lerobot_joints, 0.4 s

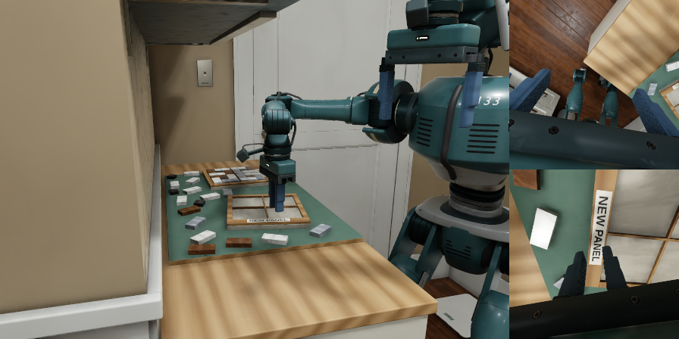R joints 90 63 -91 112 -90 90 -113, 418 -282 75, -1 -1 -100, -30 -95 1, 23. L joints 133 18 -111 72 -50 98 -131, 480 96 335, 0 0 -100, 0 -100 0, 110. Torso joints 352. Base. Camera 1024 361 398, -62 -74 -25, -77 64 -1
{"right_j1.pos": 89.7, "right_j2.pos": 62.7, "right_j3.pos": -90.5, "right_j4.pos": 112.2, "right_j5.pos": -90.3, "right_j6.pos": 90.2, "right_j7.pos": -113.1, "right_grip.pos": 21, "left_j1.pos": 133.1, "left_j2.pos": 18.1, "left_j3.pos": -111.1, "left_j4.pos": 71.7, "left_j5.pos": -49.9, "left_j6.pos": 98.2, "left_j7.pos": -131.3, "left_grip.pos": 100, "t1.pos": 352.3, "forward.pos": 0.0, "left.pos": 0.0, "turn_left.pos": 0.0}

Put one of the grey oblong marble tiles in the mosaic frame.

{"right_j1.pos": 89.8, "right_j2.pos": 62.4, "right_j3.pos": -90.5, "right_j4.pos": 113.2, "right_j5.pos": -90.4, "right_j6.pos": 90.3, "right_j7.pos": -113.4, "right_grip.pos": 34, "left_j1.pos": 133.2, "left_j2.pos": 18.1, "left_j3.pos": -111.1, "left_j4.pos": 71.7, "left_j5.pos": -49.9, "left_j6.pos": 98.2, "left_j7.pos": -131.3, "left_grip.pos": 100, "t1.pos": 352.4, "forward.pos": -0.1, "left.pos": 0.0, "turn_left.pos": 0.0}
